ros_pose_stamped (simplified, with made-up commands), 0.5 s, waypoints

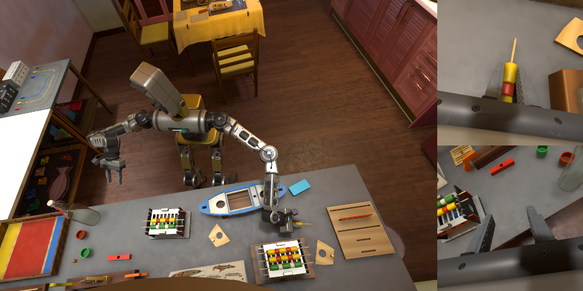R 421 -270 285, 68 -6 -73, -8 -100 0, 50. L 459 642 19, -8 71 -70, 99 12 1, 19. Base. Camera 725 452 1226, -49 -20 -85, -15 98 -15
right_pose: {position: {x: 0.4211, y: -0.2697, z: 0.2849}, orientation: {x: 0.929, y: -0.039, z: 0.369, w: 0.014}}
right_gripper: {position: 0.0502}
left_pose: {position: {x: 0.4588, y: 0.6420, z: 0.0190}, orientation: {x: -0.613, y: -0.690, z: -0.258, w: 0.285}}
left_gripper: {position: 0.0193}
base: {forward: 0.0000, left: 0.0000, turn_left: 0.000}

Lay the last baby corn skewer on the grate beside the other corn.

right_pose: {position: {x: 0.4211, y: -0.2694, z: 0.2850}, orientation: {x: 0.929, y: -0.039, z: 0.369, w: 0.014}}
left_pose: {position: {x: 0.4606, y: 0.6320, z: 0.0487}, orientation: {x: -0.615, y: -0.691, z: -0.253, w: 0.284}}
left_gripper: {position: 0.0175}
